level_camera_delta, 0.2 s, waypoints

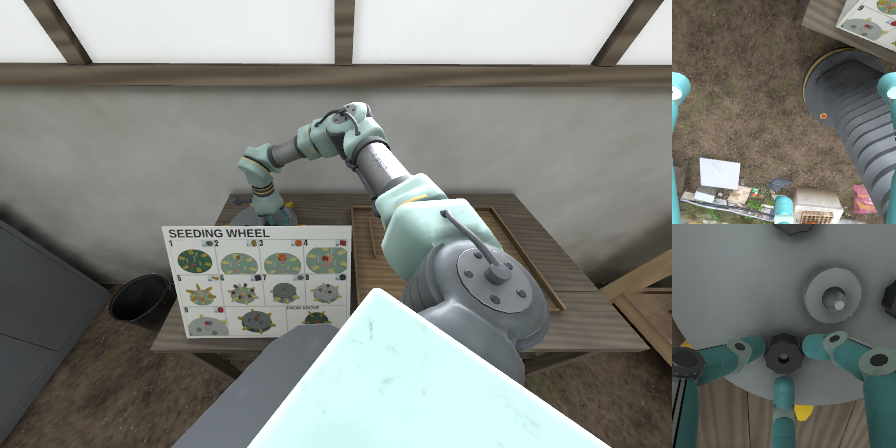R -206 555 522, 0 100 1, 45 -1 90, 34, tips 0 -25 146, 22 12 146, -22 13 147. L -482 239 75, 0 100 0, 64 0 77, 142, tips 0 82 147, 71 -41 147, -71 -41 147. Base. Head -50 46. Camera 1448, 0 72 69, 100 0 0

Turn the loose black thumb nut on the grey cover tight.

R500502500500418500499t500501500i499499500m502499500 L500500500 B500500500
